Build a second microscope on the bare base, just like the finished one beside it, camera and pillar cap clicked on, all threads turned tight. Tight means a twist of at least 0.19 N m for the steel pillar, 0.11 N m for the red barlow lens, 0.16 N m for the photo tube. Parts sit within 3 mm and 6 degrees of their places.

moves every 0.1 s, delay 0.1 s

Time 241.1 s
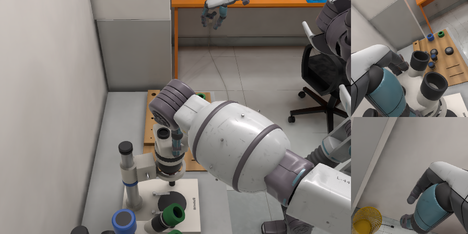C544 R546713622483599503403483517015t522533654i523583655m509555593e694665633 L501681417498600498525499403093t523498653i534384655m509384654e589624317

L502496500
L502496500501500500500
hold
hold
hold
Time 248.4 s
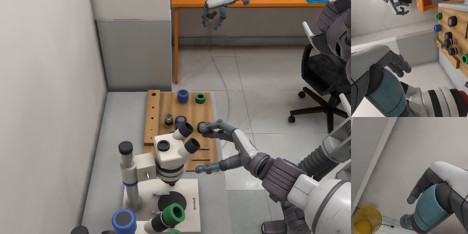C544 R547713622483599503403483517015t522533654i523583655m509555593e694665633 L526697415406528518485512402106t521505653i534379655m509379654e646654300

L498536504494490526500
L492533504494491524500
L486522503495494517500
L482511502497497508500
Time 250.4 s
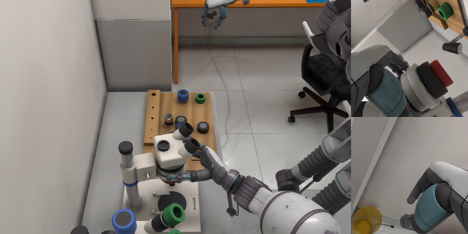C544 R547713622483599503403483517015t522533654i523583655m509555593e694665633 L503708417401489503497500400106t521505653i534379655m509379654e612658305

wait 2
Lt500499500m500502500
Lt500496500i500504500m500505500
Lm500505500
Lt500496499m500505500
Lt500497499i500503499m500505500
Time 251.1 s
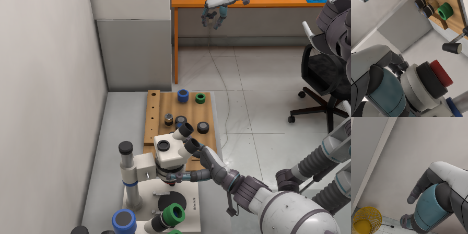C544 R547713622483599503403483517015t522533654i523583655m509555593e694665633 L503708417401489503497500400098t521501654i534383655m509383654e612658305

Lt500496500i500503500m500505500
Lt500494500i500504500m500505500
Lt500493500i500505500m500505500
Lm500501500
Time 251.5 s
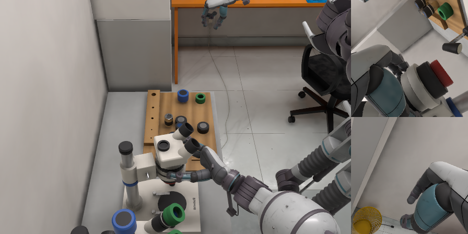C544 R547713622483599503403483517015t522533654i523583655m509555593e694665633 L503708417401489503497500400088t521496653i534387655m509389654e612658305

Lt500500501i500504500
Lt500498500i500501500m500501500
Lt501488501i500505501m500506500
Lt501477499i499509500m500511499
Lt502471498i499513500m500514499
hold
Li499513500
Lm499514498
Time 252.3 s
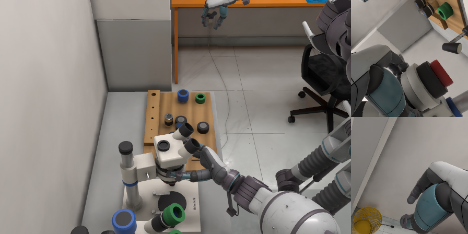C544 R547713622483599503403483517015t522533654i523583655m509555593e694665633 L503708417401489503497499400082t521492653i533390655m509390654e612658305

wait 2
Rt500499500i500502501m500500501
Rt499489502i500514503m499501512
Rt499473502i504530502m498516540
Rt500462500i509539499m497549557
Rt501463496i507533496m500572546
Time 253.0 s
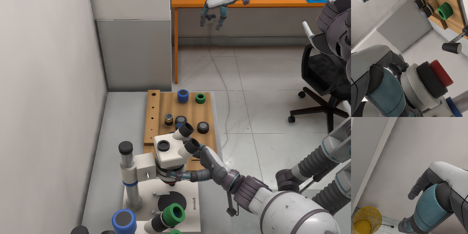C544 R547713622483599503403483517060t521509656i526611658m507568633e694665633 L503708417401489503497499400082t521492653i533390655m509390654e612658305

Ri507519496m502552523
Ri504507498m503530502
Rm502512499
Rm501509499
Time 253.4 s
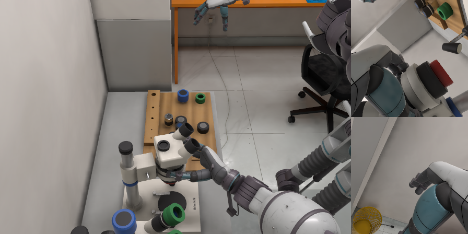C544 R547713622483599503403483517119t522486652i533630654m509625654e694665633 L503708417401489503497499400082t521492653i533390655m509390654e612658305

hold
hold
hold
R497499490500498500500t500509502i500497501m500496500
R493499479500497499500t500512502i500493501m500492500
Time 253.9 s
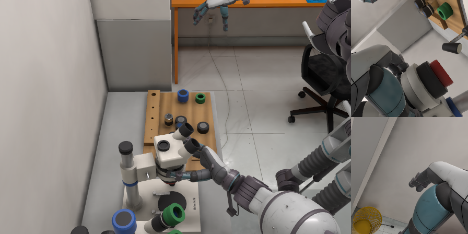C544 R547713621483599503403483517119t522486652i534630654m509630654e694665633 L503708417401489503497499400082t521492653i533391655m509390654e612658305

R488505464499492498500t500514501i500490501m500490500e480494510
R485513454499487496500t499512500i500490500m500489500e470494513
R482518447499484496500t499510499i500490499m500489500e461491515
R481521445499483495500t500510500i500490500m500489500e454490516 Lt500472498
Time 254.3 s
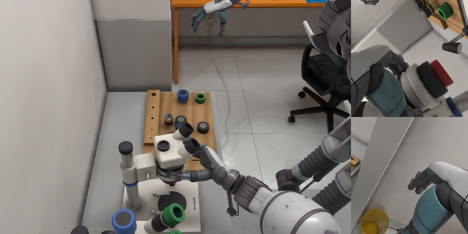C544 R542716605487599500401487503095t522503653i533618655m509618654e682662638 L503708417401489503497499400082t521492653i533391655m509390654e612658305

R480518443498483496500t500510500i500490500m500489500
R480515442498483496500t500511500i500489500m500489500
R480512442499483497500t500511500i500489500m500489500
R479511442499483497500t500510500i500489500m500489500
